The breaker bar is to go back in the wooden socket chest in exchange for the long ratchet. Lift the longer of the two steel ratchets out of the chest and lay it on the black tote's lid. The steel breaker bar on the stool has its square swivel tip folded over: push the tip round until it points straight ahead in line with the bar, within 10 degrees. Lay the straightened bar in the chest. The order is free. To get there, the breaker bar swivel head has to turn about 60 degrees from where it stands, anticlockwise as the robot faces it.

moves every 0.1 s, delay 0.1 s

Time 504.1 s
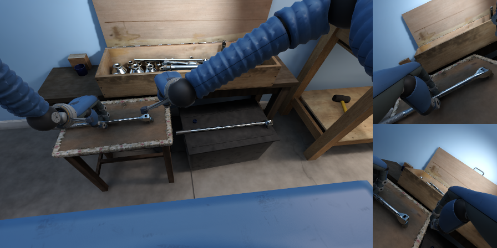C551 R476644390494597525473474593000t527565698i537585700m507586699r478585694e585530344 L400669382513598517512515402010t527444698i536409700m507408699r478407693e387504315

R450505496491494499500
R458508497492495499500
R465510497494496500500t500503499e473512501
R472510498495496500500t500502499
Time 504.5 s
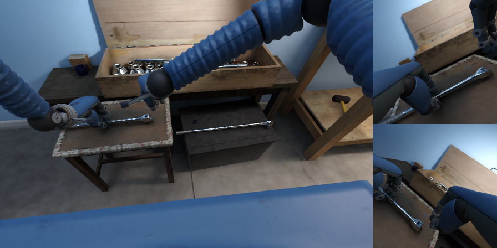C551 R460646388496599514467485593000t527566698i537585700m507586699r478585694e571528344 L400669382513598517512515402010t527444698i536409700m507408699r478407693e387505315

R478509498496497500500
R486506499t500503499
hold
hold
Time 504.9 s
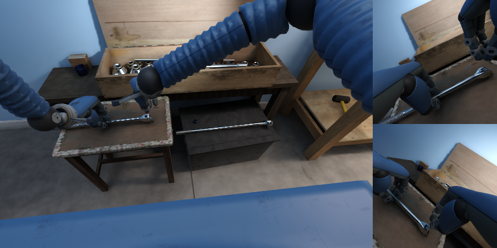C551 R454649388497600509464490593000t526565698i537585700m507586699r478585694e565530344 L400669382513598517512515402010t527444698i536409700m507408699r478407693e388504315

hold
hold
hold
hold
R502499500
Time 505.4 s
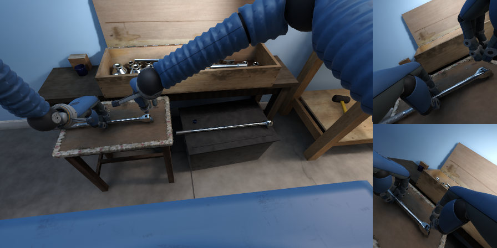C551 R453650388496599510464490593000t526565698i537585700m507586699r478585694e565531344 L400669382513598517512515402010t527444698i536409700m507408699r478407693e387504315

hold
hold
R502504500
R501508499
R501514499
